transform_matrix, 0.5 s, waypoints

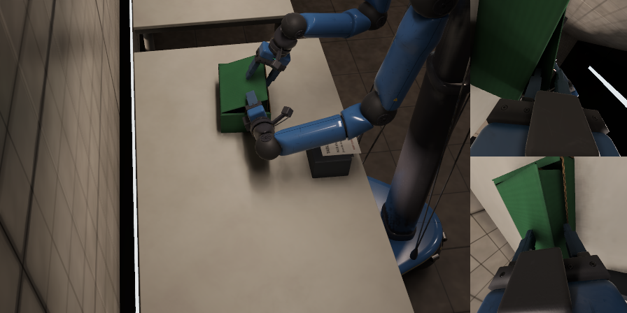R 461 -47 1011, 44 0 -90, -90 -1 -44, 59. L 483 54 1011, 17 -98 -12, 33 -6 94, 30. Base. Camera 544 1410 2299, 0 -66 -75, -100 1 0
right matrix: 0.012 -0.900 0.436 0.461 -1.000 -0.013 0.001 -0.047 0.005 -0.436 -0.900 1.011; gripper: 0.059
left matrix: 0.930 0.325 0.169 0.483 0.198 -0.057 -0.979 0.054 -0.309 0.944 -0.117 1.011; gripper: 0.030
base: 0.000 0.000 0.000

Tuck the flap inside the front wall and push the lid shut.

right matrix: 0.010 -0.900 0.437 0.462 -1.000 -0.011 0.001 -0.047 0.004 -0.437 -0.900 1.010
left matrix: 0.934 0.323 0.152 0.480 0.182 -0.064 -0.981 0.078 -0.308 0.944 -0.118 1.010
